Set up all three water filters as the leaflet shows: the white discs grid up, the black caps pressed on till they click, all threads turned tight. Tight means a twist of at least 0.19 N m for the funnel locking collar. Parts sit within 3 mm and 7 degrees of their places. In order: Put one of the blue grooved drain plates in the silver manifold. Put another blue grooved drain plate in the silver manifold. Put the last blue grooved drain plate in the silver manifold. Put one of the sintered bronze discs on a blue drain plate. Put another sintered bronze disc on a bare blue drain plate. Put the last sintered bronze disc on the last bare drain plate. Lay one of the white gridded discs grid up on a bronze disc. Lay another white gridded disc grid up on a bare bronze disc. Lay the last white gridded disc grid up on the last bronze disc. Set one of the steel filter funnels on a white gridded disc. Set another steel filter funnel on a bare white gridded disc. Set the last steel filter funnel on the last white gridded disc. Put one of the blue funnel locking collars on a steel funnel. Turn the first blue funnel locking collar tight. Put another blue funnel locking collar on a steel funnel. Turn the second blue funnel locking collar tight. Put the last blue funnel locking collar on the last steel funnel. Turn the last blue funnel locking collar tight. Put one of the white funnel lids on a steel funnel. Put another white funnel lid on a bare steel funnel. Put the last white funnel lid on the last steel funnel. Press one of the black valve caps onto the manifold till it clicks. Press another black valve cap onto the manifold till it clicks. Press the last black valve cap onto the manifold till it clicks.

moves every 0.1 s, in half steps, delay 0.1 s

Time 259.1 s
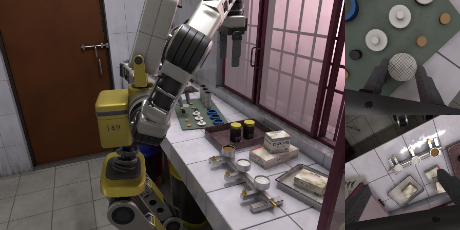C522 R541544462500600500487500599110e509524407 L512642631516597482425501434045e435586616

L528456413
L532478402
L532492398
L531498396
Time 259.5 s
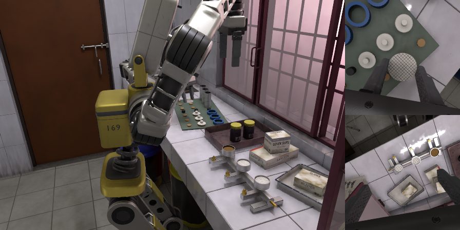C522 R541544462500600500487500599110e509524407 L518634612516597482425500434045e438585617

L532500398
L534500398
L533500396
L534500398
